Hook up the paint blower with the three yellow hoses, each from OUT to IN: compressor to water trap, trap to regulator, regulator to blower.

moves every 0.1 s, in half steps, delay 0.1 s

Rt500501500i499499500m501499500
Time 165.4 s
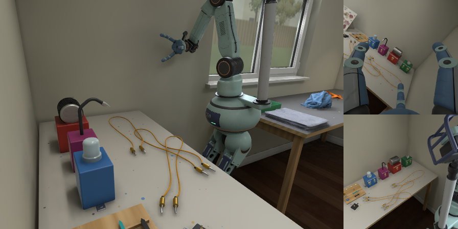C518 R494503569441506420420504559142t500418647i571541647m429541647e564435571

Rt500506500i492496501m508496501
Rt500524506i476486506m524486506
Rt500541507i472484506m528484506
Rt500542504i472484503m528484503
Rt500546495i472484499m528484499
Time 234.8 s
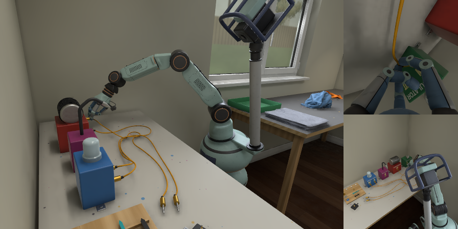C518 R394596513448580470430440460015t500528603i510497640m492498640e508520532

R468500481t500500499
R466502479
R464504478
R468504481t500500501
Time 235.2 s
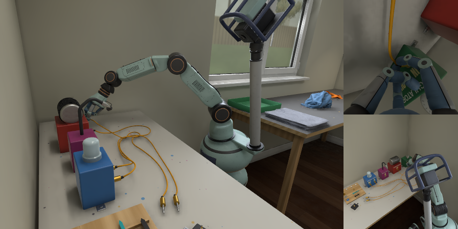C518 R389596510449581470430441460020t500529602i510490636m491491636e504524531

R468506481i481508494m518507494
R480506487
R493508493
R504508501
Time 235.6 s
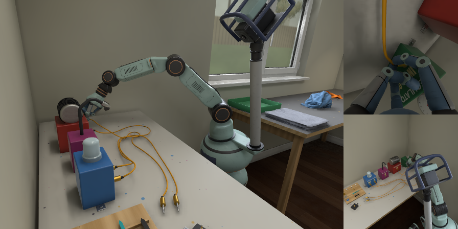C518 R388596509448580470430441460026t500529603i510485634m491486634e504524531

R513508506
R515506508t500500498i481508493
R513504508i480503490m520502490
R509504505t500500499
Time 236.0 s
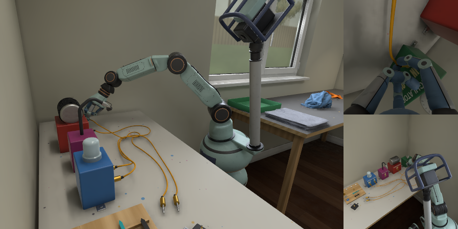C518 R391596511448580470431440460016t500529602i509496640m491497640e507521532

R505502503i480499488m520498488
Rt500500502i480500489m520498489
Rt500500501i480500489m520499489
Ri500504500m497504501
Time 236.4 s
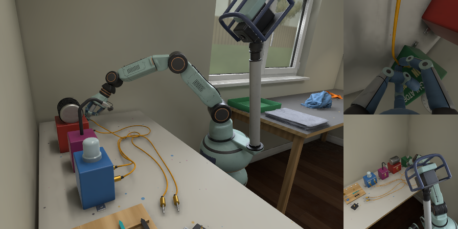C518 R392596511448580470431440460015t500529602i509499641m491500641e507521532

Ri510504499m490505499
Ri511503499m489504499
Ri512502498m489503498
Rt500500499i508506502m492506503
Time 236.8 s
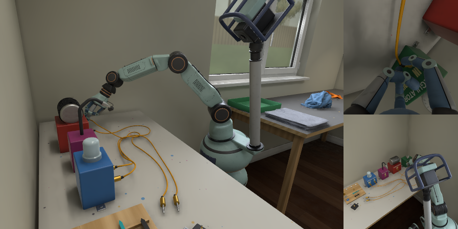C518 R392596512448580470431440460026t500529602i517502641m483504640e507521532

Ri502507505m498506505
Ri497505505m503504505
Rt500500501i496503504m503502504
Rm503501502
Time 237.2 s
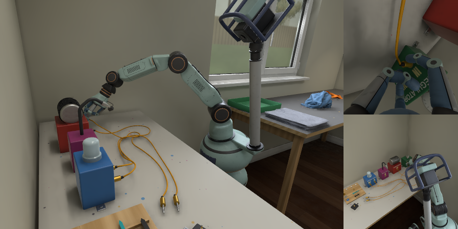C518 R392596512448580470431440460033t500529601i521509645m480510645e507521532

Ri498501501
hold
hold
R511482502
R522464500500498500500
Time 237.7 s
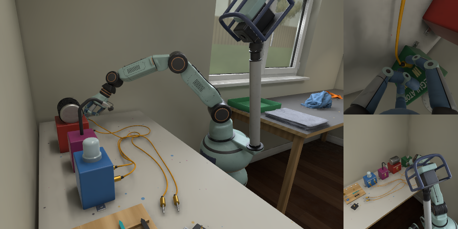C518 R392596512448580470431440460031t500529602i518510646m482510647e508520532

R542450485500492500500
R557450464500488498500
R563466439502482498500
R564486421502478500500
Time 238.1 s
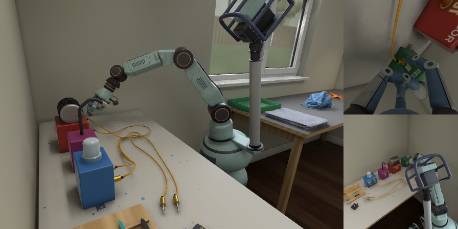C518 R403586507450580467433440456031t500529603i518510646m482510647e518512530

R562502411500478500500
R560508409500476498500
R558510409500476498500
R560510409500476498500
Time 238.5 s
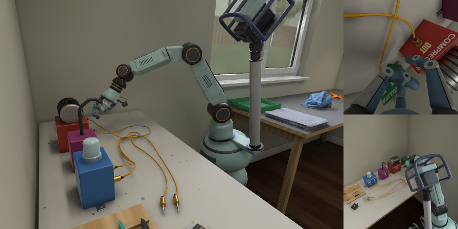C518 R417586488457581460442441444031t500529602i518510646m482510647e525508527

R562508409500478498500
R562504409500478498500
R563502413500476500500
R563500415500476500500
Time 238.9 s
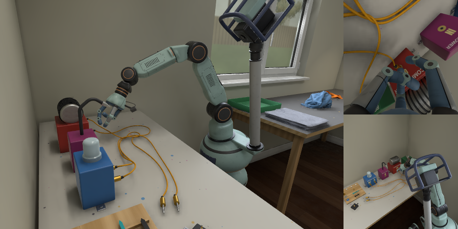C518 R431588468464581453451441435031t500529603i518510646m482510647e530506523

R567500412500476498500
R565500412500478498500
R563500413500478498500
R563500415500478498500
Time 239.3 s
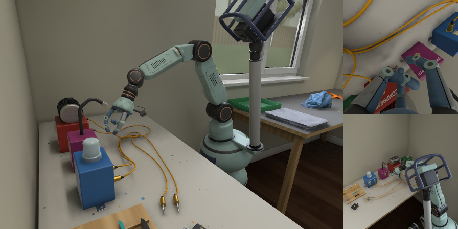C518 R446588449473581448463442427031t500529602i518510646m482510647e533505520

R565500414500478500500
R565500412500476500500
R564502410500476498500
R564504410500476498500
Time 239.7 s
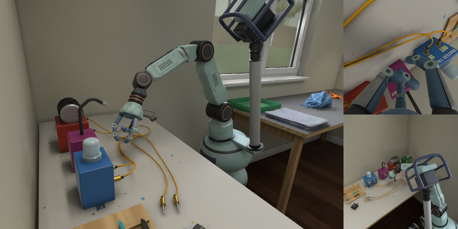C518 R461588431482582445476442422031t500529603i518510646m482510647e534506516

R563504413500478500500
R564504410500478500500
R562506411500478498500
R560508411498476498500
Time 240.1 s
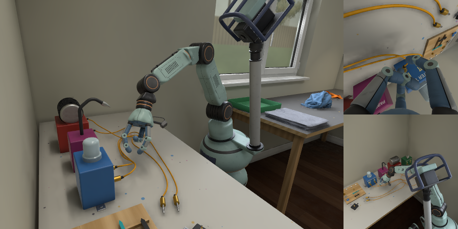C518 R475589412492582444489443418031t500529602i518510646m482510647e534510508

R562508411498476500500
R563508413500478500500
R558506423500480500500
R550506433498484500500
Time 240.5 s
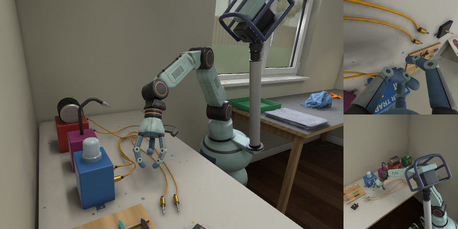C518 R490591393502582444503443418031t500529602i518510646m482510647e533515498

R538504449498488498500
R526504463500490498500
R511502482
R505500493498498500500
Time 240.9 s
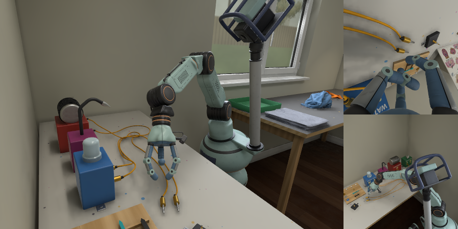C518 R498592383507582444510443418031t500529603i518510646m482511647e533519492

hold
hold
R497520496
R497540492
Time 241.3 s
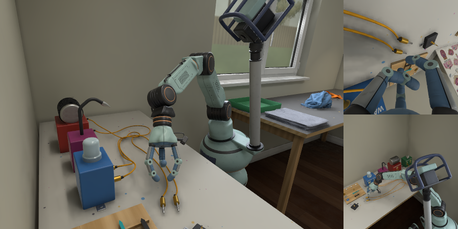C518 R498592383507582443510442419031t500529602i518510646m482511647e533519492

R498556490500502500500
R499560494
R499550496
R500532498
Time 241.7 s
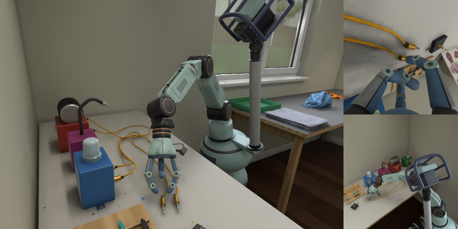C518 R497604381507582443510443419031t500529603i518510646m482511647e531523489

R500516500
hold
hold
hold
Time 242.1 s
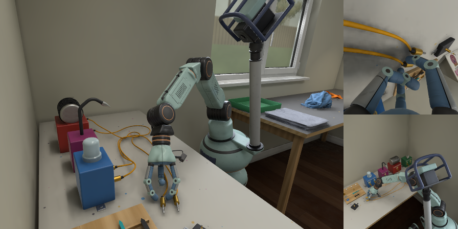C518 R497607381507582443510443419031t500529602i518510646m482511647e531524488

Ri491495500m508495500
Ri480489489m519489489
Ri480489488m520489488
Ri481489487m519489487
Ri480493486m520493486
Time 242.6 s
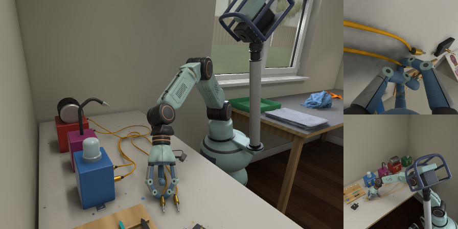C518 R497607381507582443510443419016t500529602i509501642m490502642e531524488

Ri478497486m522496486
Rm522498486
Rt500500499
Ri479499487
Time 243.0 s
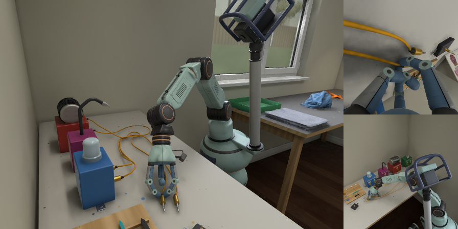C518 R497607381507582443510443419015t500529602i509499641m490500641e531524488

hold
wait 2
R500482500
R497458505500502500500
R489434518500504500500
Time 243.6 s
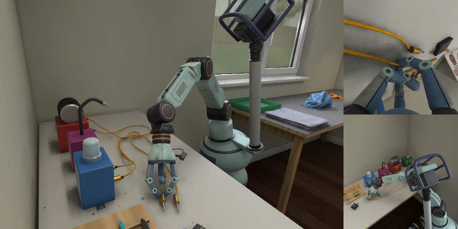C518 R497602382506582443509443419015t500529602i509499641m490500641e532522489

R478424536500508500500
R465438558500512500500
R452458579502516500500
R446480590502520500500
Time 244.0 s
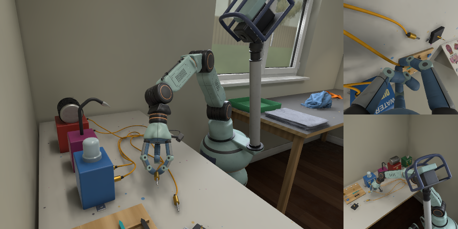C518 R489589394501582443502443418015t500529602i509499641m490500641e533514500

R446494590500520500500
R444502590500520500500
R444504592502520500500
R444504592502522500500
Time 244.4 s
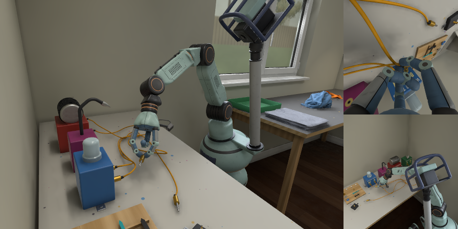C518 R477589413493582443489443419015t500529602i509499641m490500641e535508510

R446502592502522500500
R445498594502520500500
R444494592500520500500
R444494592500520500500
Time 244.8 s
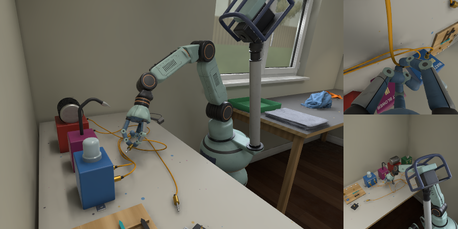C518 R464589433485582445476443422015t500528602i509499641m490500641e536505518

R444492592502520502500
R446492592502522502500
R448492590502522500500
R446490592502520500500
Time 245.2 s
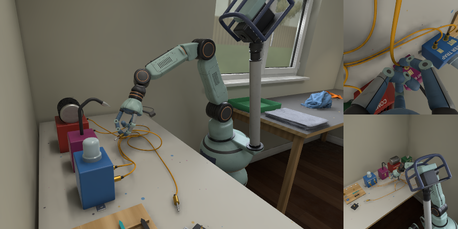C518 R451587453476582448464443426015t500529602i509499641m490500641e537503523

R446492592502520500500
R446492592500520500500
R447492594500520502500
R446494592502520502500
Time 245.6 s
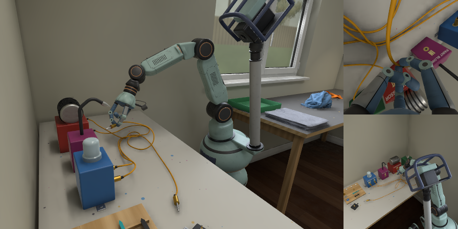C518 R439585473469582452454443432015t500529602i509499641m490500641e536503526

R448496592502522500500
R446498592502522500500
R444498592500520500500
R444498590500520500500
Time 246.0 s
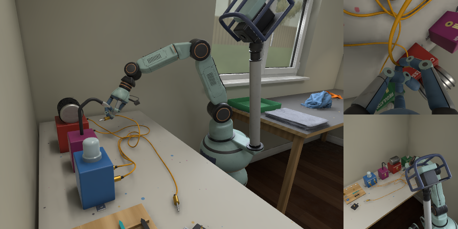C518 R426584492462582458444443440015t500529602i509499641m490500641e531504529

R442498591500520502500
R442498589502520502500
R441500585502522502500
R435500584500522502500
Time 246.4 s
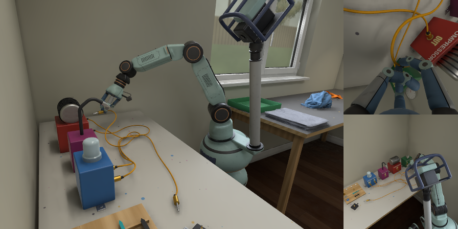C518 R413584512456582465435443449015t500529602i509499641m490500641e523508533

R434500580500520502500
R439500571500518502500
R447500559500516502500
R457498544500514502500
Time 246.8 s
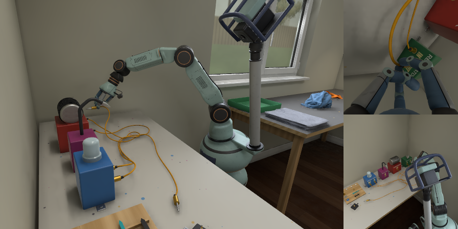C518 R399584527451582470430443458015t500528602i509499641m490500641e514514537

R468498530500510502500
R484498515
R497500505
hold
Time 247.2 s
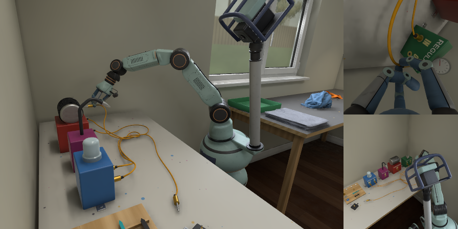C518 R394584531449582473428442461015t500529602i509499641m490500641e511517538

hold
R500516500
R500534500498498500500
R498550498498498502500
R493554497500498502500
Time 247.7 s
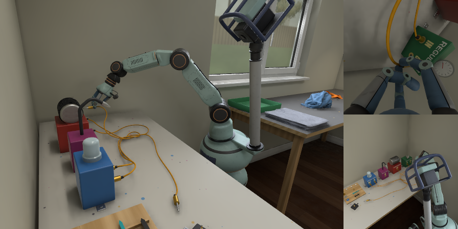C518 R394588531449581472429442461015t500529602i509499641m490500641e510518538

R487542492
R482526489
R484512488
R487502492
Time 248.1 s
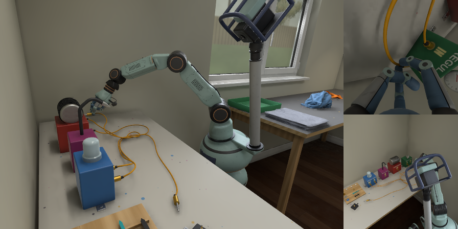C518 R391596529449581472429442460015t500529602i509499641m490500641e506521538

R489498494
R489500494498500500500
hold
hold
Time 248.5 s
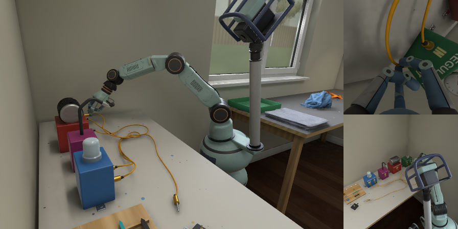C518 R389596528449581471429441461015t500529602i509499641m490500641e504523538

hold
hold
R493500495
R484500490
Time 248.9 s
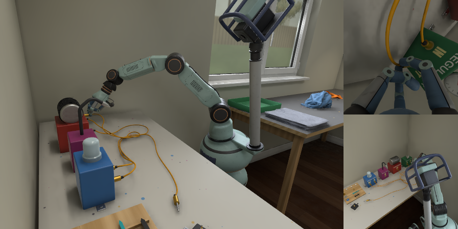C518 R389596528449581471429441461015t500528602i509499641m490500641e504523538

R478500487
R473500484
R471502483
R470500481
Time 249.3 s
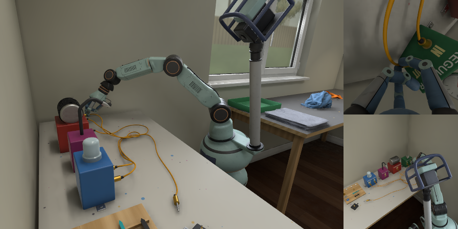C518 R385596525449581471429441461017t500529602i509495639m490495639e500527538

R466502477t500500501i480505491m521504490
R466504479i479505490m522504489
R470502481
R470504481i484508494m522508491
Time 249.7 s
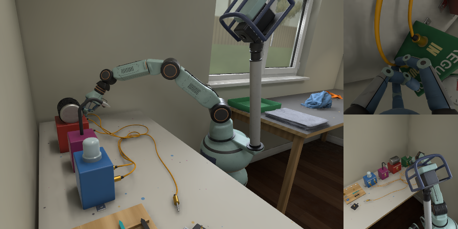C518 R381596523449581471429442461023t500529602i508488635m490489636e497531537

R481506485t500500499m517508495
R493506493i483512497
R506506499
R515506506
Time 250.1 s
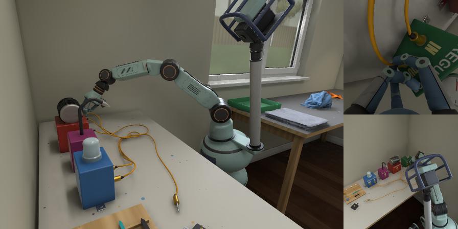C518 R380596523449581471429441461024t500529602i508487635m490487635e498530537

R517504507
R515504508t500500501i483504492m519503491
R511502504i483500490
hold
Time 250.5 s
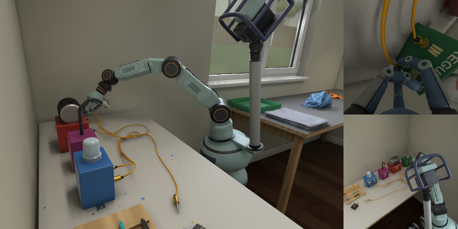C518 R383596524448581471430441461015t500529602i508498640m489498641e501527537

Ri482498490m519499490
Ri482499490m519500490
Rt500500499i503504501m499504499
Ri510505499m490504499
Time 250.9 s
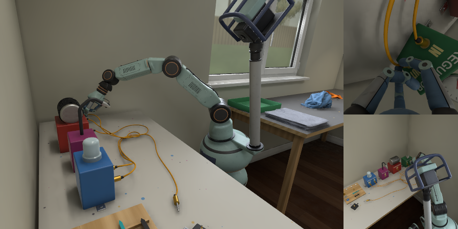C518 R384596525449581471429441461016t500529602i508500641m489500642e501527538

Ri511503499m489503498
Ri511503498m489502498
Ri509506504m493506503
Rt500500501i503507505m500506505
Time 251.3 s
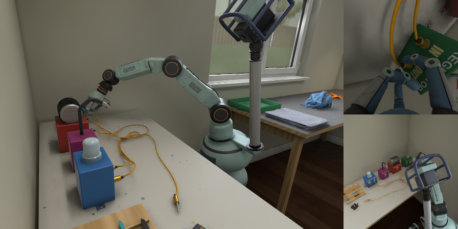C518 R384596525449581471429441461031t500529602i520504640m478504640e501527538

Ri498505505m505505505
Ri497503504m504503504
hold
Rm501501502
